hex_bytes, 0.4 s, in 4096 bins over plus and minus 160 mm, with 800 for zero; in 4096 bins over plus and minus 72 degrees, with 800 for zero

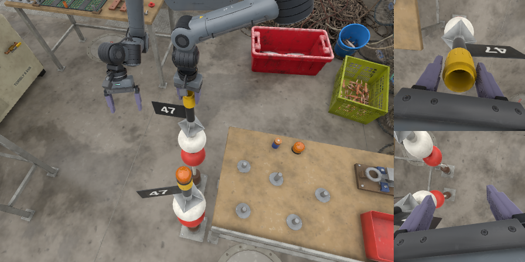R -286 698 521, 5 90 -43, -100 0 -10, 94. L -41 696 568, -1 100 0, -95 0 32, 59. Base. Camera 1808, -1 86 51, 100 1 0

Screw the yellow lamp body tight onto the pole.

8008008008008008000007FF7FA8058038032B85E9800800800
